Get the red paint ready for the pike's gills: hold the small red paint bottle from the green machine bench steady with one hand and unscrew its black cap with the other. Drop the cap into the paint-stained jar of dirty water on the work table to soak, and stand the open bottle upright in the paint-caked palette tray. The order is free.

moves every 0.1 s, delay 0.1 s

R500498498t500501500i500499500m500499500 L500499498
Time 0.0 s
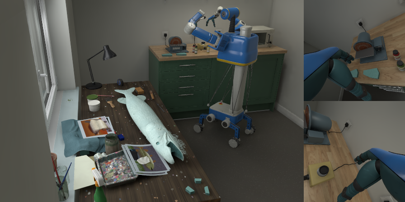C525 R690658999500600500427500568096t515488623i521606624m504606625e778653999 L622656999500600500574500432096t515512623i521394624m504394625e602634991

R495502494t500512501i500488501m500488500
R486508488t500511501i500487501
R476515480t500514501i500487501m500488500
R469518474t500513500i500488500m500488500 L500499499
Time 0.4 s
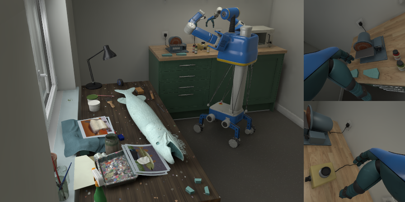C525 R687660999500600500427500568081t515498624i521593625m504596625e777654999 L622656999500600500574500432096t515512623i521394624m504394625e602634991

R464521471t500512500i500490500m500488500
R462522470t500505500i500498500m500498500
R462523469t501516499i500491499m500495499
R461524468t500505500i500496500m500498500
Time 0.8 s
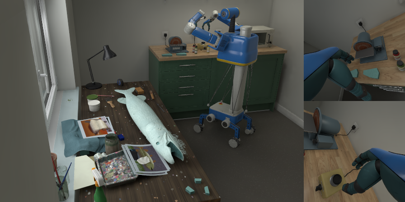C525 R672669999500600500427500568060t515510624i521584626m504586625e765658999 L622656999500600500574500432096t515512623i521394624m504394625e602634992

R462523469t501515498i500489499m500492499
R462523469t500494500i500503500m500498500
R462523469
R462524469t499491501
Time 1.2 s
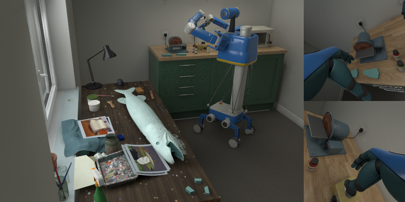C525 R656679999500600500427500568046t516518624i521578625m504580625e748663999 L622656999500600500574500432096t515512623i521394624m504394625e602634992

R463523470
R464522471
R468520474e465506492
R473516478
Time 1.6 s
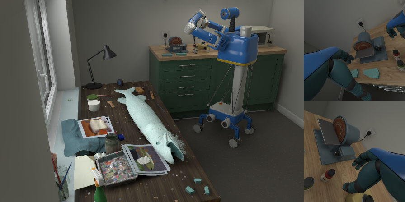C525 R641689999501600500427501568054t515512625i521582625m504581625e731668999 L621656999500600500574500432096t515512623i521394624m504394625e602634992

R483510486
hold
R500499498
hold
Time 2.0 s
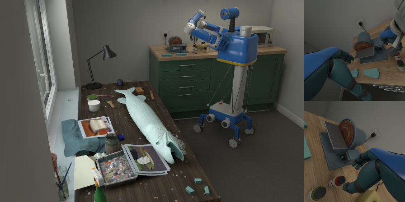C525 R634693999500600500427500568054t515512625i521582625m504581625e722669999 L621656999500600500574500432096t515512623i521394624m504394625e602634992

hold
hold
R501499500
R502498500
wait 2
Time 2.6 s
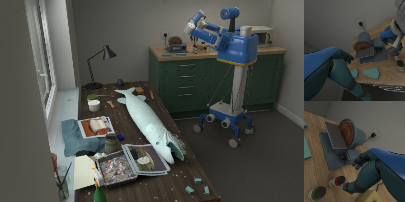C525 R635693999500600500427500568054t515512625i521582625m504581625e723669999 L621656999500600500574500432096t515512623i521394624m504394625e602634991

hold
R501510499t500507500i500493500m500493500
R501522499i500488500m500489500
R501529499
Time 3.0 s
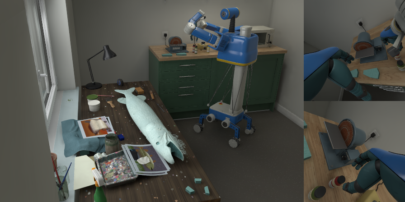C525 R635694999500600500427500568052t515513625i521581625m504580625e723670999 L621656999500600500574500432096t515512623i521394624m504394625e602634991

R501528500t500505500i500495500m500496500
R501522500t500504500m500498500
R502516499t500504500
R502508499t500504499i500496500m500498500
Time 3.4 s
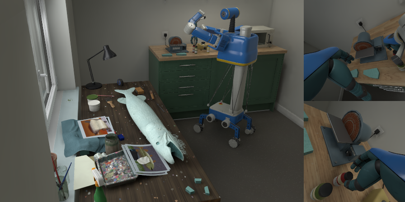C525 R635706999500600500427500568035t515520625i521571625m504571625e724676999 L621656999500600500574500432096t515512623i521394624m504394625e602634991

R501502499t500501499i500499500m500501500
Rt500501500m500501500
Ri500502500m500501500
hold
Rt500505500i500495500m500496500
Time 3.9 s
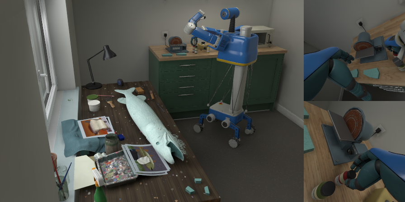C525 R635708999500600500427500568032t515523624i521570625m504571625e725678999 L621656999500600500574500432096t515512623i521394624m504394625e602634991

R501499500t500505500i500495500
Rt500505500i500495500m500496500
Rt500504500i500495500m500496500
Rt500504500i500495500m500496500
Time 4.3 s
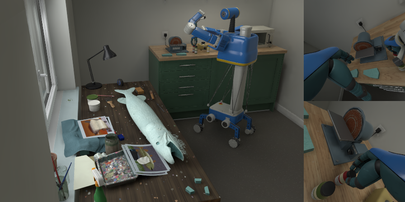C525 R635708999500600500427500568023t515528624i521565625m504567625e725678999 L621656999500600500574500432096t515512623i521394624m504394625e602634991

Rt500499500i500499500m500496500
Rm500496501
Rm500495500
Rt500503500i500498500m500500499
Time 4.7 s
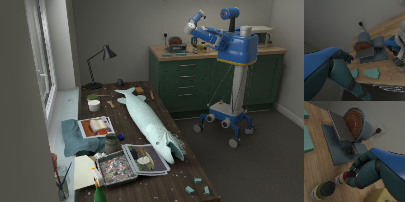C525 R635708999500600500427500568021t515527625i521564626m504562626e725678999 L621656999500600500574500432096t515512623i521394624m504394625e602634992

Rt500509498i500494499m500500499
Rt501514497i500492498m500499499
Rm500497499
Ri499492497m500495498
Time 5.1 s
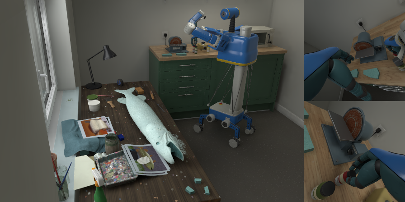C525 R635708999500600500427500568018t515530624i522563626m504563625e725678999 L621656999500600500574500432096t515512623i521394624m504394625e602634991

Ri499491497
hold
Rm500496499
hold
R500496499500501500500
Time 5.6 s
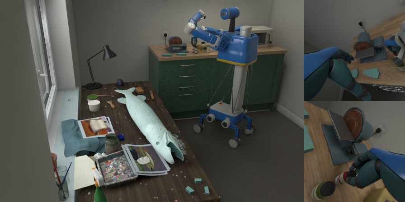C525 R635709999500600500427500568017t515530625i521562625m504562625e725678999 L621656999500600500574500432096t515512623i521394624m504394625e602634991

R500485499500504500500
R501471499500508500500
R501456499500513500500e486473497
R501448499501517500500t501513496e485455495
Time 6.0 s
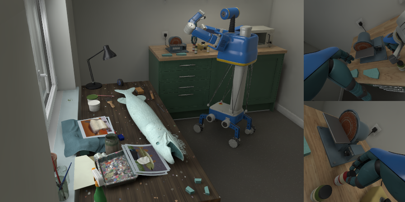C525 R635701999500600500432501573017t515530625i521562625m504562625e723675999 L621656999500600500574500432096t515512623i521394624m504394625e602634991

R503442498501521500500t502514496i499490497m501496498e486441492
R507443498500525500500t502516495m501495498e490435488
R514457496500528500500i499489496e494442486
R521472496500532500500e498450485
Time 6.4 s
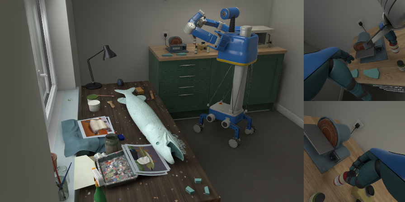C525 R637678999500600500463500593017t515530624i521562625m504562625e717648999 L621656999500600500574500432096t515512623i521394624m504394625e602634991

R525487495500533500500e501458486
R527493496500533500500e502463486
R527496495500533500500e503465485
R526497495500531500500e503467484
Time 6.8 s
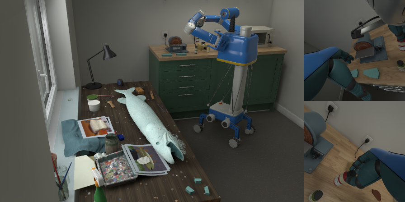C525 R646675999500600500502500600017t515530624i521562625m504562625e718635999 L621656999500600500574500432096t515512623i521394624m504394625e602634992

R523497495500527500500e503472485
R518497496500522500500e502479488
R511498498500513500500e500489492
hold
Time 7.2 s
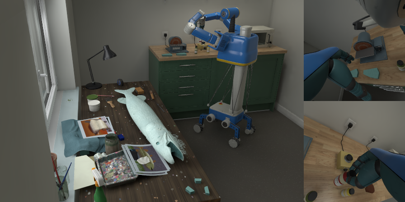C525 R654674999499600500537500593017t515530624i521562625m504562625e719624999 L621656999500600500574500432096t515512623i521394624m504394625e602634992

hold
R501499500500500499500
hold
R502499499500500500500
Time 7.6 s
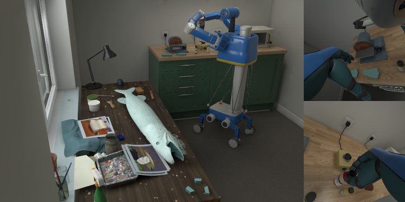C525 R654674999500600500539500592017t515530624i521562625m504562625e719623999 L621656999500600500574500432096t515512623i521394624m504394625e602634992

R501498499
B499502501
B498507503
B496513506
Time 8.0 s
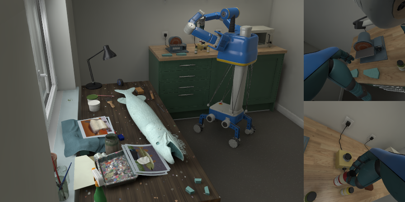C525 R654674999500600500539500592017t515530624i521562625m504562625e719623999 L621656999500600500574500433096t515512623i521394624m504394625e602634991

B495519509
B492525512
B491531515
B489537518
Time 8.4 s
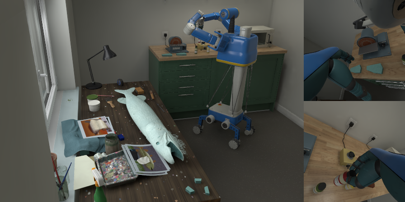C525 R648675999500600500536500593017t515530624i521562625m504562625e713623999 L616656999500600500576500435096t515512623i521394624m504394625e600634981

B487541521
B485546523
R501498497 B484550525
B483555527
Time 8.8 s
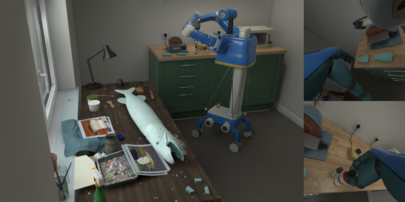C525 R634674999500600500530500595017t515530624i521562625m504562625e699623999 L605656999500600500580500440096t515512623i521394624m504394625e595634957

B481559529
B480563531
B479565532
B478567533
